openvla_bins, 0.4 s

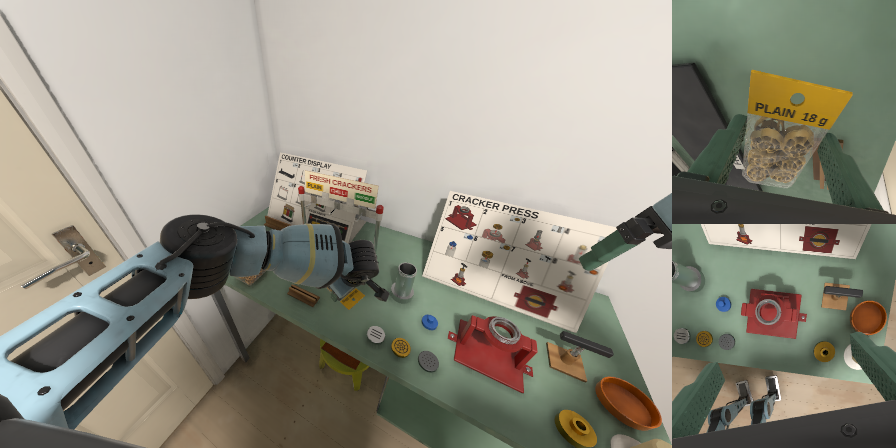R 423 58 334, 6 60 80, 99 9 -14, 110. L 23 190 696, -15 53 83, -75 48 -45, 63. Base. Camera 637, 0 -81 -59

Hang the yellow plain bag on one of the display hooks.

128 128 128 128 128 128 255 93 86 123 155 99 31 142 128 128 128
